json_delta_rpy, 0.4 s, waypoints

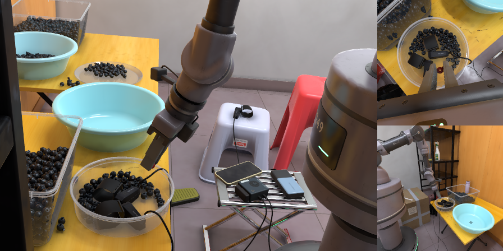R 501 -26 131, 33 -18 -93, -48 -88 0, 16. Camera 517 729 634, -10 -87 -48, -99 6 10

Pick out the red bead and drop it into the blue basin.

{"arm": {"position": {"x": 47.6, "y": -131.9, "z": 16.7}, "rotation": {"roll": -1.5, "pitch": -2.2, "yaw": -7.6}, "grip": 0.00}}
